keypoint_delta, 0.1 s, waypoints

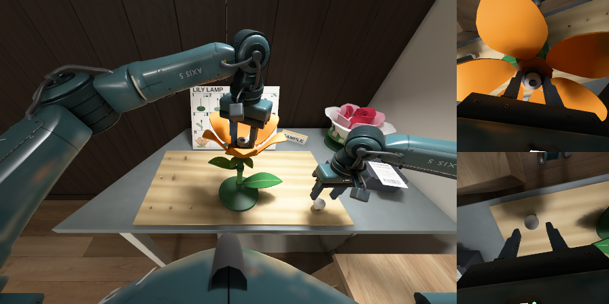R 296 416 261, 0 100 0, -100 0 -3, 52. L 39 257 325, 1 100 1, -87 0 50, 41. Base. Head 0 42. Camera 513, 0 67 74, 100 0 0

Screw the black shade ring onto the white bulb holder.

R500500500500501500500501501 L500502500509500496491500504 B500500500 E502497
